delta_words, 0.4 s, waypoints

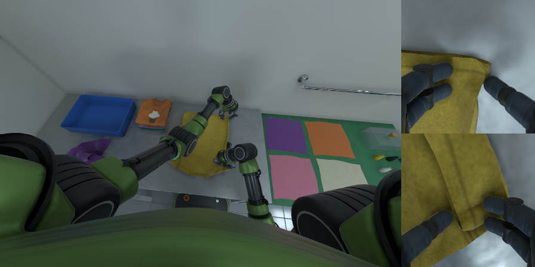R 130 763 208, 8 100 -1, 98 -8 -19, 30, tips 0 -24 145, 12 23 146, -12 23 146. L 176 766 530, 0 100 6, 99 0 -11, 31, tips 0 25 145, 12 -23 147, -12 -23 146. Base. Head 5 62. Camera 784, 0 88 47, 100 0 0

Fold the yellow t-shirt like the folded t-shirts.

R left 6 down 1 away 1 close 12t500507500i500494500m500494500 L left 5 down 3 tipaway 0 close 15t500492500i500508500m500507500 B500500500
